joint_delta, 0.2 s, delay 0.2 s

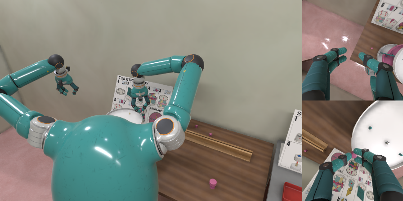R joints 122 49 -102 102 114 -70 -34, 435 -77 1015, 1 -1 -100, -24 97 -1, 4, tips 0 -10 145, 12 10 146, -12 11 146. L joints 81 86 -49 114 -91 92 -46, 468 326 1097, 34 6 -94, -6 -99 -8, 29, tips 0 23 145, 12 -22 146, -12 -22 147. Torso joints 477. Base. Camera -602 -238 1753, 83 8 -55, 8 -100 -3

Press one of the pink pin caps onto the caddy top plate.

R500501500501499501500496t500511495i500490496m500490495 L501498500499500502500501t500500500i500500500m500500499 B516466614
